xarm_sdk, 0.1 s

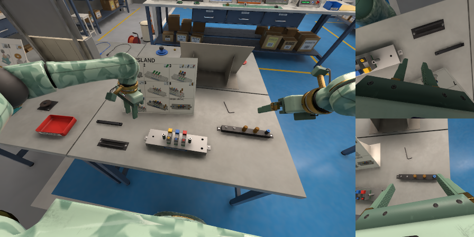R 511 -297 241, 54 12 -83, 20 -98 -1, 110. L 485 268 155, -16 13 -98, 52 85 3, 36. Base. Camera 136 11 600, 61 9 -78, 15 -99 0
right.set_servo_cartesian([511.0, -297.3, 241.2, -179.1, -33.5, 11.2])
right.set_gripper_position(850)
left.set_servo_cartesian([485.0, 268.0, 154.8, 178.3, -11.6, 149.1])
left.set_gripper_position(282)
base.move(0.0, 0.0, 0.0)

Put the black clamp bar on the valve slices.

right.set_servo_cartesian([510.9, -297.1, 241.3, -179.1, -33.5, 11.2])
left.set_servo_cartesian([494.5, 306.9, 155.0, 176.6, -18.1, 129.5])
